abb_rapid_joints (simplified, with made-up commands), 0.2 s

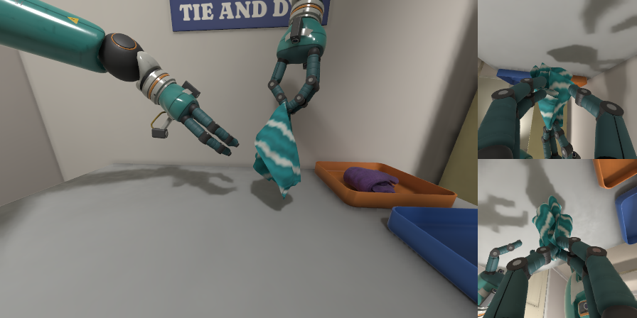R joints 114 42 -69 67 -70 101 -9, 541 -57 217, -21 14 -97, -46 -89 -3, 0, tips 0 -7 145, 12 6 146, -12 5 147. L joints 100 72 -85 105 -49 35 41, 519 66 141, 11 -75 -65, 99 16 -2, 34, tips 0 26 145, 12 -25 146, -12 -25 147. Torso joints 427. Base. Head 6 17. Camera 195 10 206, 95 10 -29, 10 -99 0
T_ROB_R: MoveAbsJ [113.9,41.7,-69.2,66.9,-69.7,100.8,-8.9], v10, fine, tool0;
T_ROB_R: g_MoveTo 0.0;
T_ROB_R: Set_thumb [0.0,-7.1,144.8];
T_ROB_R: Set_index [11.5,6.3,145.9];
T_ROB_R: Set_middle [-11.5,4.9,147.0];
T_ROB_L: MoveAbsJ [100.2,72.2,-84.6,104.8,-49.2,35.4,41.4], v10, fine, tool0;
T_ROB_L: g_MoveTo 33.5;
T_ROB_L: Set_thumb [0.0,25.8,145.3];
T_ROB_L: Set_index [11.5,-24.8,146.3];
T_ROB_L: Set_middle [-11.5,-24.7,146.6];
Set_torso [426.8];
Set_base [0.0,0.0,0.0];
Set_head [5.8,17.1];

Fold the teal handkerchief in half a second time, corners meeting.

T_ROB_R: MoveAbsJ [114.7,39.9,-69.5,65.5,-71.7,103.2,-20.1], v40, fine, tool0;
T_ROB_R: Set_thumb [0.0,7.5,137.0];
T_ROB_R: Set_index [11.5,-4.7,140.8];
T_ROB_R: Set_middle [-11.5,-8.3,140.8];
T_ROB_L: MoveAbsJ [100.1,72.2,-84.6,104.8,-49.2,35.4,41.4], v10, fine, tool0;
T_ROB_L: g_MoveTo 33.6;
T_ROB_L: Set_thumb [0.0,25.1,145.3];
T_ROB_L: Set_index [11.5,-24.1,146.2];
T_ROB_L: Set_middle [-11.5,-24.0,146.5];
Set_base [-0.1,-0.1,0.0];
